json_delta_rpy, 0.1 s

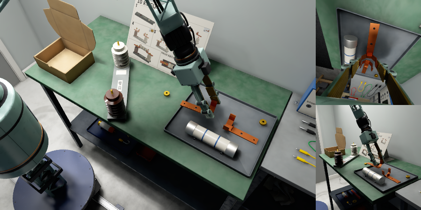R 541 -699 103, 4 -51 -86, 99 13 -3, 68. Base. Camera -73 -871 918, 49 35 -80, 55 -83 -3

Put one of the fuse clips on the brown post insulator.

{"arm": {"position": {"x": -7.1, "y": 20.4, "z": 10.3}, "rotation": {"roll": 1.4, "pitch": 1.1, "yaw": 6.3}, "grip": 0.31}}
